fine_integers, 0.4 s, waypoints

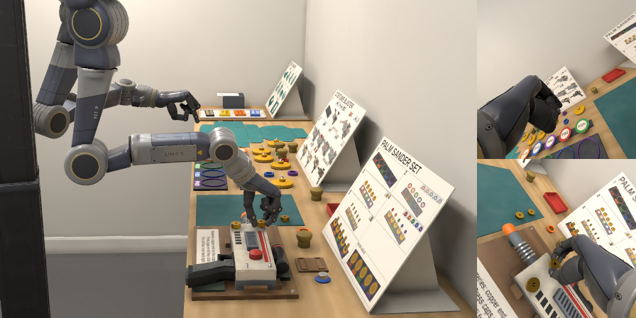R 447 -215 66, -1 0 -100, 99 17 -1, 16, tips 15 32 124, 24 63 125, 6 63 124, -10 42 57, -22 42 51. L 408 276 220, 62 -16 -76, -74 20 -65, 0, tips 21 -44 80, 17 -48 124, 6 -44 74, -10 -40 66, -22 -39 59. Base. Camera -38 -1516 614, 30 91 -27, 95 -31 1
44680,-21451,6594,-20209,-24013,79,1565,1546,3222,12382,2379,6321,12468,563,6252,12440,-1005,4195,5659,-2182,4153,5128,40842,27629,22004,-15871,20722,-7533,0,2127,-4439,8024,1720,-4785,12436,602,-4367,7436,-982,-4010,6590,-2238,-3862,5947,0,0,0

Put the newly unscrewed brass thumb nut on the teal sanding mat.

44790,-21281,6694,-8727,-30155,33,53,1721,4808,11780,2274,5499,12259,549,5580,12149,-1066,4244,5610,-2147,4150,5120,40865,27629,21994,-15878,20724,-7530,0,2090,-4426,8078,1722,-4831,12462,624,-4367,7452,-979,-4011,6581,-2238,-3869,5974,-13,5,1
